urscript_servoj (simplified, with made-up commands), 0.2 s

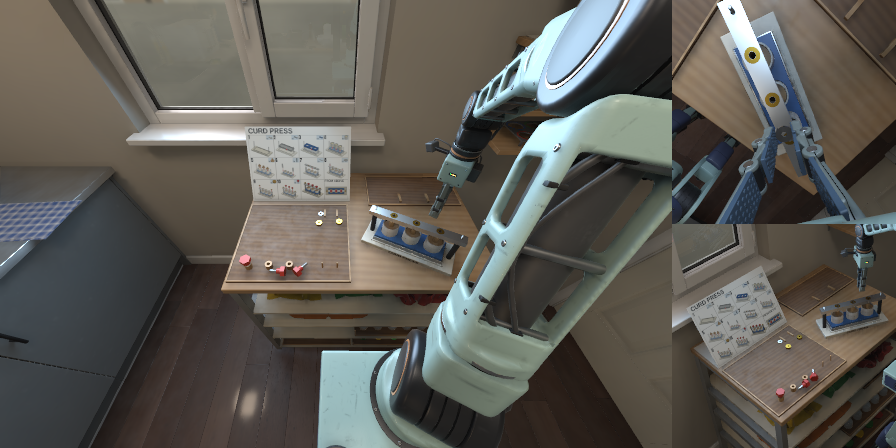R joints 25 19 6 103 -2 57 -74, 469 -161 1090, 1 0 -100, 83 -56 1, 21. Torso joints 428. Base. Camera -2 135 1561, 65 0 -76, 1 -100 0
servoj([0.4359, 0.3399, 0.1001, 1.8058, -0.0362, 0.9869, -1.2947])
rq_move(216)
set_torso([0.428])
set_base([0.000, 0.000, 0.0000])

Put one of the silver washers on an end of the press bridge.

servoj([0.5338, 0.3451, 0.0842, 1.8245, -0.0336, 0.9722, -1.4731])
rq_move(222)
set_base([0.000, 0.000, -0.0001])
